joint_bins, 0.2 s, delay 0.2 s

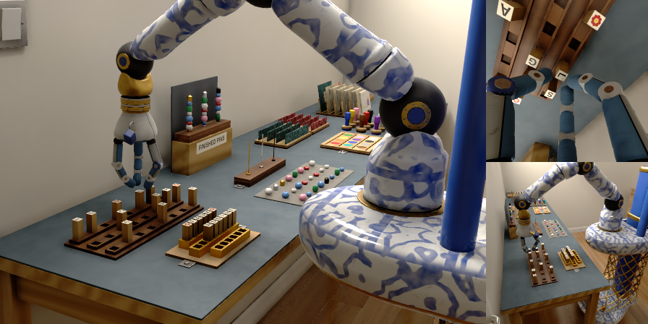R joints -19 46 -18 83 17 54 -3, 597 74 73, 0 1 -100, 100 0 0, 16, tips 0 -29 147, 8 5 146, -9 5 147. Torso joints 519. Base. Camera -155 1070 482, 43 -86 -28, -89 -46 4

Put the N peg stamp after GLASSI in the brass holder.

129 131 129 128 129 125 128 30 128 128 128 128 128 128 128 128 128 128 128 128 128
